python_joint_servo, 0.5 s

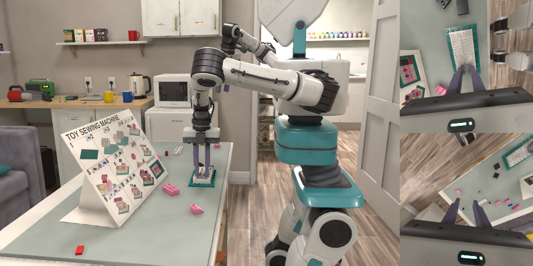R joints 136 65 -100 121 -68 109 -82, 353 -313 1141, 15 -13 -98, 68 73 0, 41. L joints 107 18 -119 106 -80 62 -6, 401 54 877, 1 -1 -100, -100 -3 -1, 25. Torso joints 366. Base. Camera 243 1165 1303, 14 -96 -24, -99 -14 -2
right.servo_j([2.373, 1.134, -1.741, 2.107, -1.191, 1.903, -1.425])
right.gripper.move(0.041)
left.servo_j([1.862, 0.315, -2.080, 1.853, -1.404, 1.091, -0.112])
left.gripper.move(0.025)
torso.move(0.366)
base.move(0.000, 0.000, 0.000)

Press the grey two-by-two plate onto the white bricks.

left.gripper.move(0.035)
